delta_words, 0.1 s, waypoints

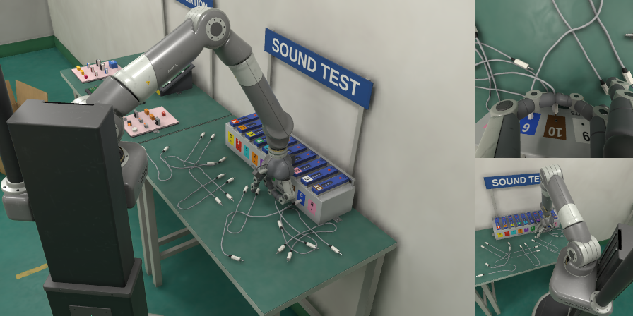R 155 1069 1316, 6 100 -7, -56 10 83, 0, tips 0 -9 158, 30 103 172, 0 11 160, -30 102 172. Base. Camera 1912, 1 57 82, 100 -1 0

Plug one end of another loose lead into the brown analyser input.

R right 6 up 3 away 6t500501498i500497502m500495497r500499501 B500500500
